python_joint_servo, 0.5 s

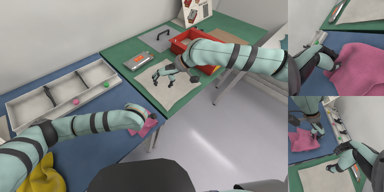R joints 70 66 -69 109 109 -54 -2, 462 -133 152, 0 1 -100, 34 94 0, 46, tips 13 10 105, 20 68 105, 5 68 106. L joints 50 21 -72 108 60 -132 148, 395 17 14, 0 0 -100, -96 -29 0, 0, tips 15 -33 103, 20 -47 106, 6 -46 105. Torso joints 280. Base. Camera 114 -8 577, 57 -7 -82, -11 -99 1
right.servo_j([1.225, 1.150, -1.204, 1.908, 1.901, -0.942, -0.033])
right.gripper.move(0.046)
right.move_thumb(0.013, 0.010, 0.105)
right.move_index(0.020, 0.068, 0.105)
right.move_middle(0.005, 0.068, 0.106)
left.servo_j([0.873, 0.366, -1.252, 1.890, 1.049, -2.308, 2.585])
left.gripper.move(0.000)
left.move_thumb(0.015, -0.033, 0.103)
left.move_index(0.020, -0.047, 0.106)
left.move_middle(0.006, -0.046, 0.105)
torso.move(0.280)
base.move(0.000, 0.000, 0.000)

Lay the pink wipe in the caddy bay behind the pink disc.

right.servo_j([1.226, 1.151, -1.204, 1.909, 1.901, -0.942, -0.032])
left.servo_j([0.866, 0.359, -1.208, 1.928, 1.113, -2.399, 2.612])
left.move_thumb(0.015, -0.044, 0.099)
left.move_index(0.018, -0.038, 0.102)
left.move_middle(0.004, -0.038, 0.101)
